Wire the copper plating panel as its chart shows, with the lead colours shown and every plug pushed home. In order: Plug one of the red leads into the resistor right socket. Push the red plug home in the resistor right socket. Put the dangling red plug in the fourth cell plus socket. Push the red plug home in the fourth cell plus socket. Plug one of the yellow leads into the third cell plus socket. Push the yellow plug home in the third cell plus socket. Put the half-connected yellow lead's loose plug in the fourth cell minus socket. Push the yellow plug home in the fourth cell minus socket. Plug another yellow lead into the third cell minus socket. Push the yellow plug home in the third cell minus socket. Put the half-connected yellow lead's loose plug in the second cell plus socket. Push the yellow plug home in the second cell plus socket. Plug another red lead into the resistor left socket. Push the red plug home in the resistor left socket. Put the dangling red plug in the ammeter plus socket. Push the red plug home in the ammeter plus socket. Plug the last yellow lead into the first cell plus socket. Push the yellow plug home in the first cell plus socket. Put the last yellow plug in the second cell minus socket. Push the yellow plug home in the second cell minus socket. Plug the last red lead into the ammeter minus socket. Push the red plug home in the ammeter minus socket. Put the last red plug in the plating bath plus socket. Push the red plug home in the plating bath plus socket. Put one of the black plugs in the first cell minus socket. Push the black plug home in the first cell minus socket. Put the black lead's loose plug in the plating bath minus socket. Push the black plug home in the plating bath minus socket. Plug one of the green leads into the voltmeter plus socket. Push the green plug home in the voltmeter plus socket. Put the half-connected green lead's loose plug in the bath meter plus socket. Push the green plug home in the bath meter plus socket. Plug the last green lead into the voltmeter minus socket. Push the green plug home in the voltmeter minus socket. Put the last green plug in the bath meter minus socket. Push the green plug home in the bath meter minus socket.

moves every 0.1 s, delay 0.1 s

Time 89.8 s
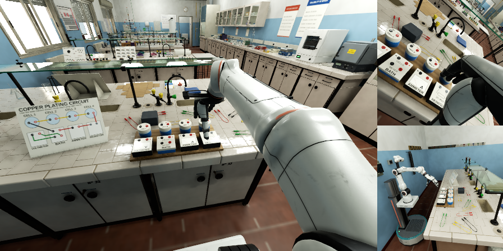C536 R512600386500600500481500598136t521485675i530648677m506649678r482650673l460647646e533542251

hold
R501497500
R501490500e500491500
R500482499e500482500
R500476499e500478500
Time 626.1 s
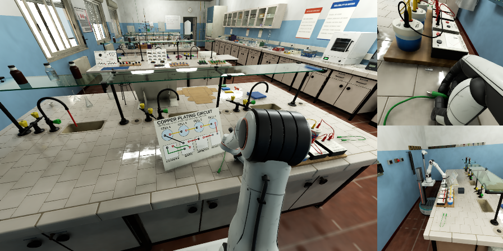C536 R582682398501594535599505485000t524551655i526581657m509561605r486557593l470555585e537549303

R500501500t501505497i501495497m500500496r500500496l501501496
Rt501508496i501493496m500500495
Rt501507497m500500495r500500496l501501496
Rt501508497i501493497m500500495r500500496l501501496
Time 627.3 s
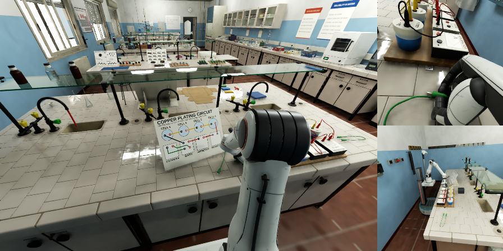C536 R582682398501594535599505485000t525552653i526580656m509564589r486559580l469559572e537549304

hold
R501494499500501500500r499502499
R503488499500503501500
R504481500500506503500
R506476499499510505500
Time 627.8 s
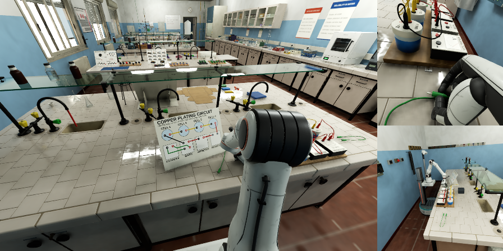C536 R583678398501594535598507480000t524552653i526580656m509564589r485561579l469559572e537548301

R507474498498517509500
R508475498497524514500
R508478498497527517500
R507482498497527518500
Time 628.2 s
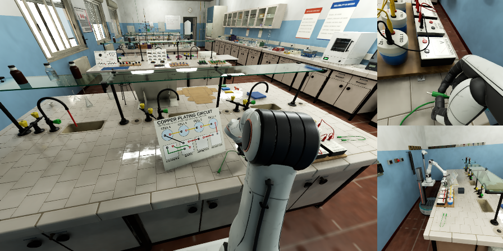C536 R586668398496594533586519454000t524552653i526580656m509564589r485561579l469559572e539548302

R506483498497527518500
R506483498497528518500
R507483498497528518500
R508483498497528518500
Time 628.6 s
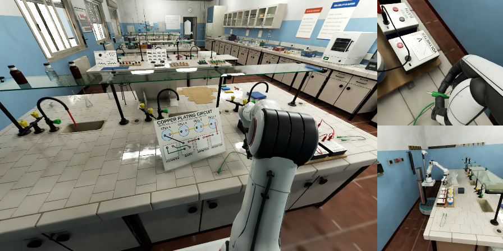C536 R588661397486593533552535422000t524552653i526580656m509564589r485561579l469559572e546552308

R508483497497528518500
R507483497498528518500
R507483497498529518500
R508483497497529518500
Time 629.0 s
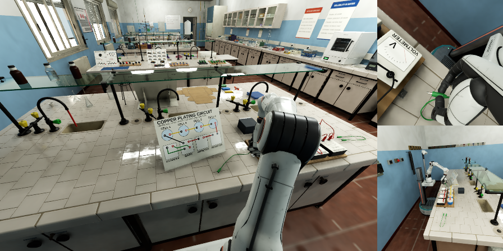C536 R591652397476589538498539408000t524552653i526580656m509564589r485561579l469559572e555557313

R508483497497530519500
R507483497498530519500
R507482496498530519500
R508481496498530518500
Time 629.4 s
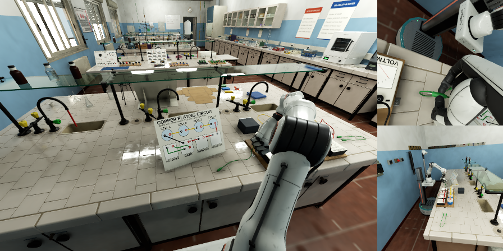C536 R593645397472585545453529416000t524552653i526580656m509564589r485561579l469559572e565561313

R508482496498530518500
R508482497499530518500
R513484500501529517500
R518487503505527515500
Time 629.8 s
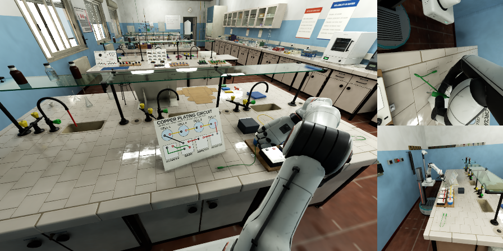C536 R597637397473579555416509446000t524552653i526580656m509564589r485561579l469559572e570561308

R526492508509526512500
R533495513513524508500
R538498517515523505500
R539501518516523504500
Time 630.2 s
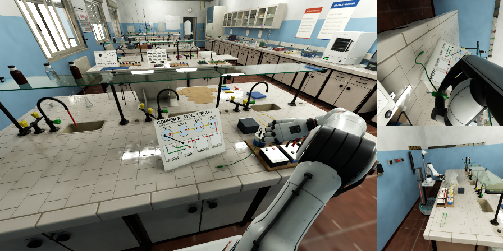C536 R610633403485568572402498481000t524552653i526580656m509564589r485561579l469559572e575561302

R538505518516522503500
R535510516514520501500
R527519511511515500500
R517527506508511500500
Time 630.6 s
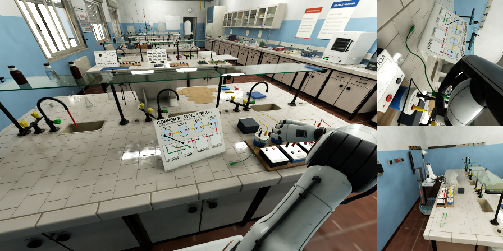C536 R627636412505552585401494510000t524552653i526580656m509564589r485561579l469559572e579563301

R510530502505507500500
R504525500502504499500
R501515499
hold
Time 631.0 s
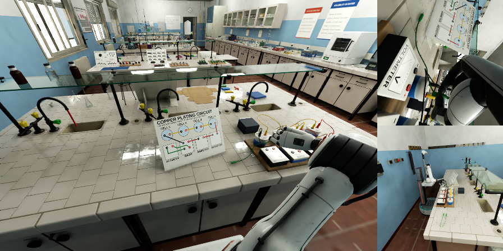C536 R632647414512547587402492518000t524552653i526580656m509564589r485561579l469559572e582566302

hold
hold
hold
hold
hold
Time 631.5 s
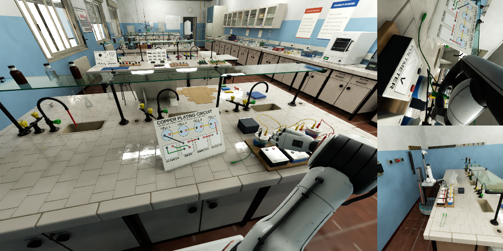C536 R632648414513547587402493518000t524552653i526580656m509564589r485561579l469559572e582566302

R498499499
hold
hold
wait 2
R498495499
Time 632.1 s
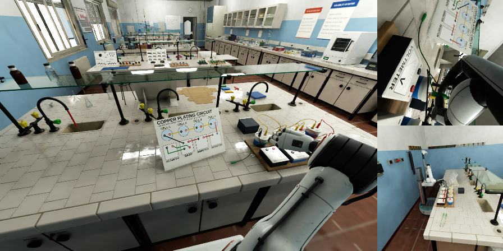C536 R631648413513547587402493518000t524552653i526580656m509564589r485561579l469559572e582565302

R497491498
R496491495
R496493491
R495496487
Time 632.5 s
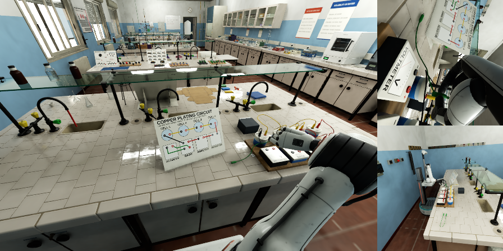C536 R630645412513547587402493518000t524552653i526580656m509564589r485561579l469559572e580563300

R494499486
R493505488
R493509491
R494512495
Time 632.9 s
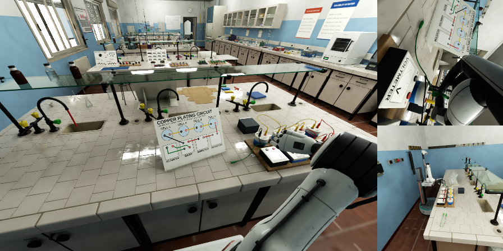C536 R628647407513547587402493518000t524552653i526580656m509564589r485561579l469559572e578561298

R495513498
R496512502
R497510505
R497505508
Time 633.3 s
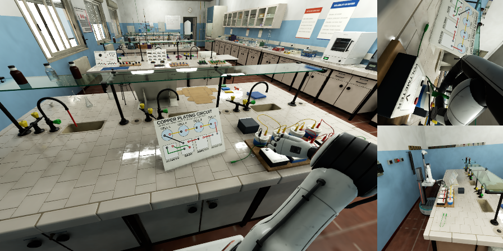C536 R626652407513547587402493518000t524552653i526580656m509564589r485561579l469559572e580563300

R496502509
R496500511
R497499512
R497499512t502508498i501492497
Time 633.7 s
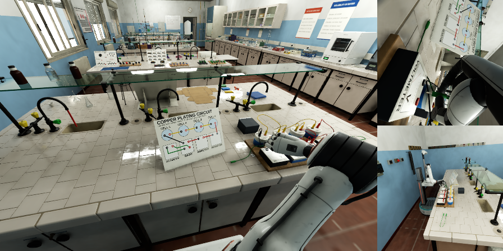C536 R625653413513547587402493518000t524552653i526580656m509564589r485561579l469559572e580564302

R496499512
R496498513
R496499512
R496499511
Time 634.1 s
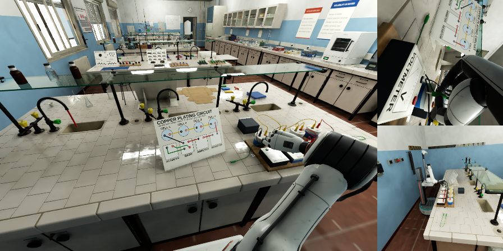C536 R624653419513548587402493518000t525553654i526580657m509564589r485561579l469559572e580565305

R497498511501500500500
R497498508
R498499505
hold
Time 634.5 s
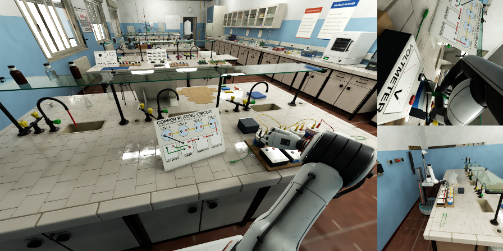C536 R623653422512547587402493518000t525553654i526580657m509564589r485561579l469559572e580567307

hold
R500498495
R503497490
R507496486
